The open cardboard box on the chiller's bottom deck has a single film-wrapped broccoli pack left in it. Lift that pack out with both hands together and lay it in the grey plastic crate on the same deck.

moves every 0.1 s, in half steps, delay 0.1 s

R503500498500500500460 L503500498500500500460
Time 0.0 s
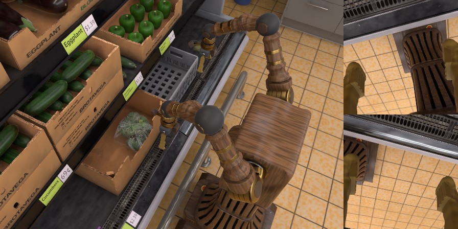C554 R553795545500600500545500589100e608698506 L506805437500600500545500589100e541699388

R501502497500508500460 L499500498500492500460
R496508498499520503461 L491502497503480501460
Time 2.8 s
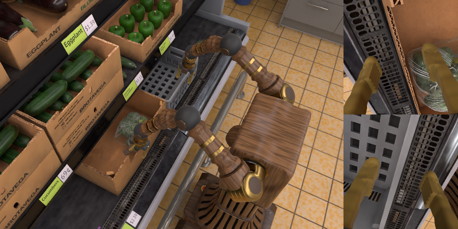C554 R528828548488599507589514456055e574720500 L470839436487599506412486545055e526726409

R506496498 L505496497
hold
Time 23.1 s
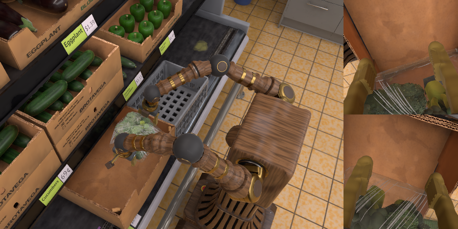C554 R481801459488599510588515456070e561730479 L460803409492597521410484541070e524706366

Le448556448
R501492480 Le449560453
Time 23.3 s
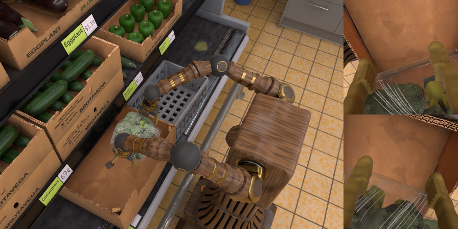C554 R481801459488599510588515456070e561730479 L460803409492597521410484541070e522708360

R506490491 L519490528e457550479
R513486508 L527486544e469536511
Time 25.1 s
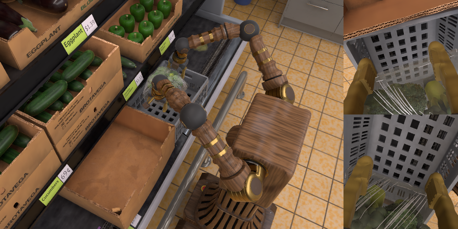C554 R515800532487599508588515455070e597723527 L493802482494598519410486541070e530717404

R533578577496498501500e489574534 L557576609506504498500e489642587
R525588558e476574526 L549590590e480652571
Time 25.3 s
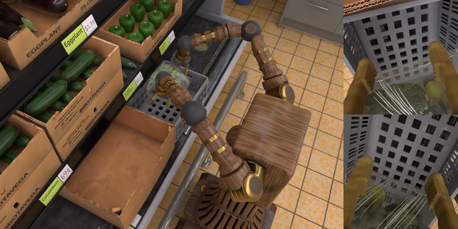C554 R518806541488599508588515455070e601727531 L497807491494598519410486541070e532723411

R517600532e465572516 L541602564e479648555
R511608509e456572510 L532610541e479640541
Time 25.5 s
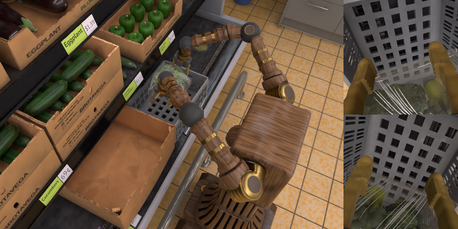C554 R521814547488599507588514455070e602731534 L499815497494598519410487541070e530732417

R506614494e449572503 L528616524
R503618486e445580501 L526620517
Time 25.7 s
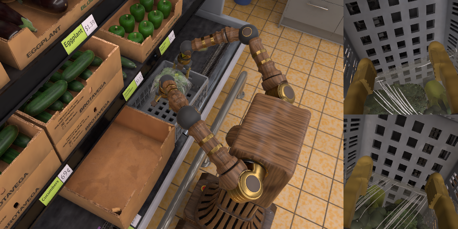C554 R522823549488599507588514455070e601736536 L501825500494598519410487541070e529741419

R502618482e443582498 L526620514e499632527
R502618482e443588495 L528620513e505638525
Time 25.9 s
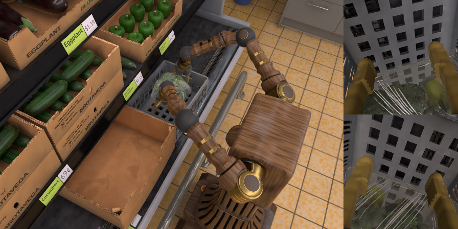C554 R522834550488599507588514455070e599740537 L501835500494598519410487541070e528747421

R501610480e446586491 L527610511e509640520
R500598478e448582487 L526598509e518634519
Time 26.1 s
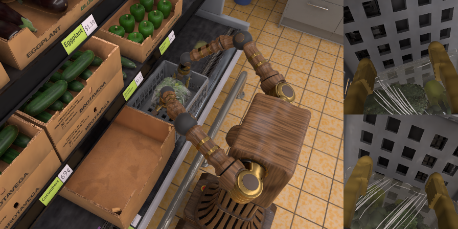C554 R523844550489599507588514455070e597745537 L502845500494598520410487541070e527755422

R497578478e455574487 L524578508e521616513
R496556476e459564486 L523556506504504499500e525602512
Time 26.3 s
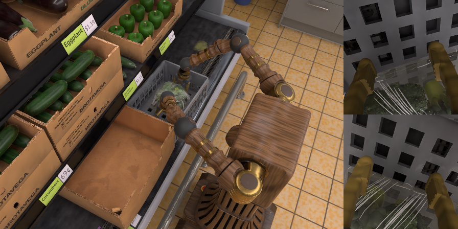C554 R524853550489599507588513455070e594750537 L502854501495598520410487541070e527764423

R494536477e468554488 L522536504
R494522477 L522522504
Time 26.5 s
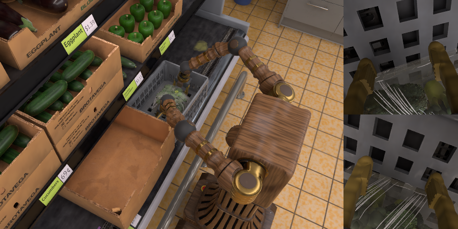C554 R524858550489599507588513455070e592754537 L502859500494598519410487541070e527769423

R494510477
R494504477 L523500506
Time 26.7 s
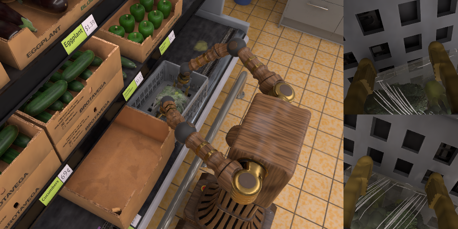C554 R524860550488599507588514455070e592756536 L502862500494598520410486541070e528772423

hold
hold
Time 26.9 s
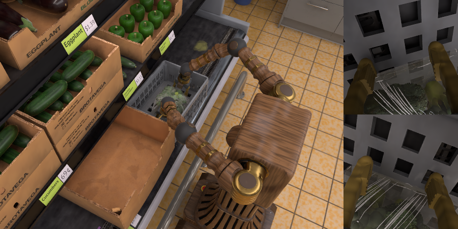C554 R524860550487599508588515455070e592756537 L502862500493598520410485541070e528773423

hold
hold
R497500485 L523492502
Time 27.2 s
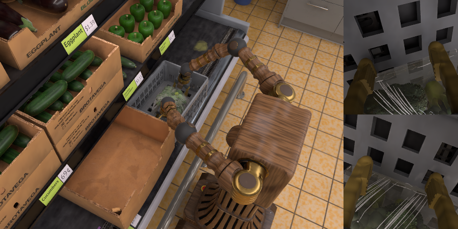C554 R524860550487599508588515455070e592756537 L502862500493598521410485541070e528773423

R502498492 L519490497
R508488504 L515480490
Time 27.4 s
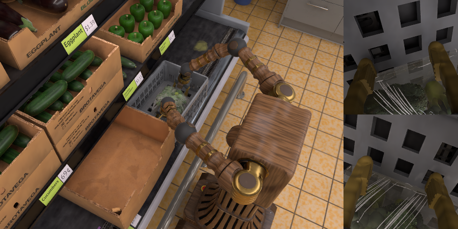C554 R524860550487599507588515455070e592756537 L502862500493598521410485541070e528773423

R512470514 L506462484502504496500
R511432519 L500428483
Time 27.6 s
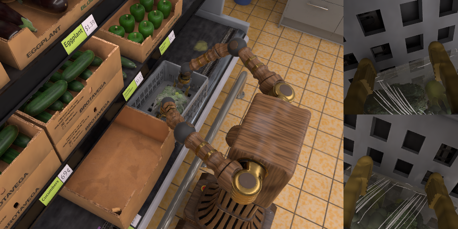C554 R524860550487599506588514456070e593756537 L503861500494598521410486542070e527772422

R510398518 L492394481
R507376510e514460500 L495372486e480442482
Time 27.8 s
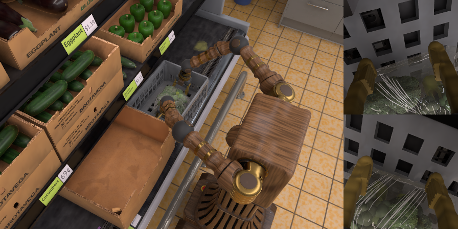C554 R525854552487599506588515456070e595754538 L502856499495597522410486542070e525767421

R509372499e515456497 L499362488e486440483
R517382482502502499500e517456496 L508356490e492440481
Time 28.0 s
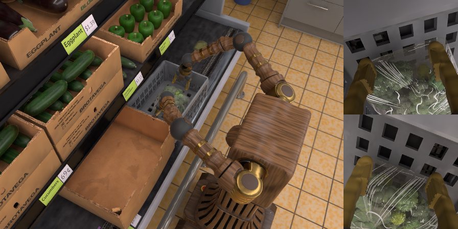C554 R525844553486599506588515456070e598749538 L502845498495597522410486542070e523759419

R524396464 L515356487
R531412450502504499500 L520358484
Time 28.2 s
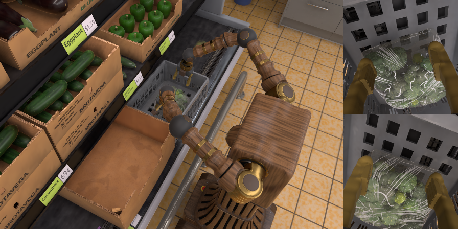C554 R526834552486599506588515455070e601743539 L502834498495597522411486542070e522751416

R534424439 L520366477
R532440433499504498500 L506390455498500501500
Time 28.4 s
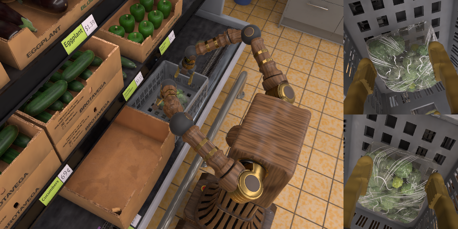C554 R528827547486599507588515455070e605738538 L503822497495597522411486542070e522743414

R528456428 L489420430497500502500e476462451
R523474424499504498500 L466452403492500503500e463476434
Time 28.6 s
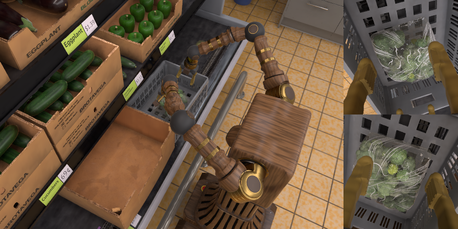C554 R530823542487599507587515454070e608733538 L504813493495597522411486542070e522736410

R520486419e474488483 L452476383492500503500e456486424
R517492418e469492482 L444488371491500504500e455490419
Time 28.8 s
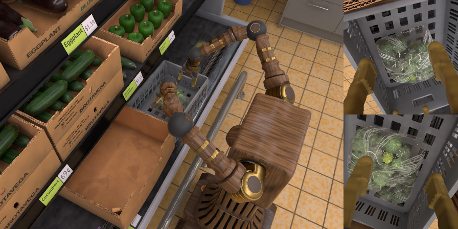C554 R532821536487599506587515453070e609730536 L500810486494598520411486543070e520731404

R517496418500502500500e466492482 L444494367491500504500e459494417
R517496421e462490480 L443496365491500504500e463498416
